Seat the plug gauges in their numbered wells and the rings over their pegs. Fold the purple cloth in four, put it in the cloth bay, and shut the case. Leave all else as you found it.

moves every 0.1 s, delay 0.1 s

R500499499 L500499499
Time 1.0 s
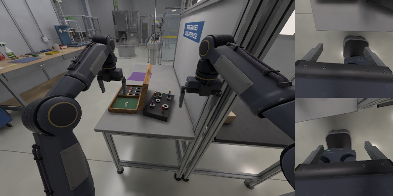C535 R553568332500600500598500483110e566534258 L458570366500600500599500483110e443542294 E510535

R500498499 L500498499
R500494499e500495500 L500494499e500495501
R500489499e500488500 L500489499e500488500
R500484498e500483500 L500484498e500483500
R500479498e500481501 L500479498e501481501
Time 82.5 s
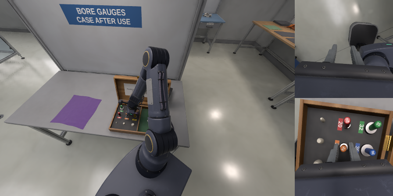C551 R461680352460592497491500600026e511553346 L392607202500600500564500577036e460535164 E449551

R507475499500499500500
R512464500500498501500
R519458501500497501500
R527458502500496501500
R534461504500496501500
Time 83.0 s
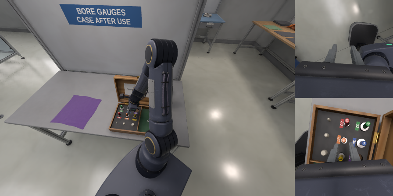C551 R469661353459591495487499599026e517538329 L392607202500600500564500577036e460535165 E449551

R539465505499496501500
R543468505499496501500
R544472506500495501500
R546475507500495501500
R547478508499496501500
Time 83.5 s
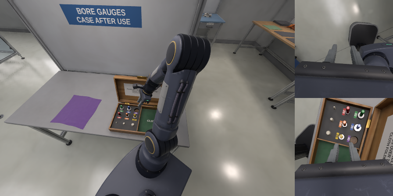C551 R492644356457590491479499598026e530531313 L392607202500600500564500577036e460535165 E449551

R548481508499496500500
R548483509500496500500
R549484510500496501500
R551486510499495501500
R549489510499495501500
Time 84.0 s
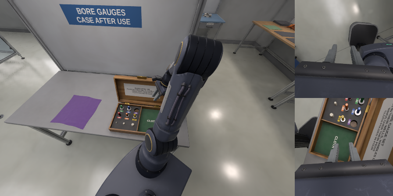C551 R519635361456589487471500596026e533531311 L392607202500600500564500577036e460535165 E449551

R549490512500496501500
R549492513500496501510
R550493514499496501500
R549496515499496501500
R548499517500496501500
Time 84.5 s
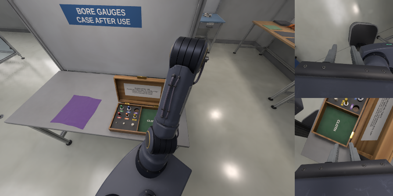C551 R544630368455588483465500594026e532536322 L392607202500600500564500577036e459535164 E449551

R547502521500496501500e508530540
R544506525500496501500
R532514530500496501500
R514523535499496501500
R493527535499496500500
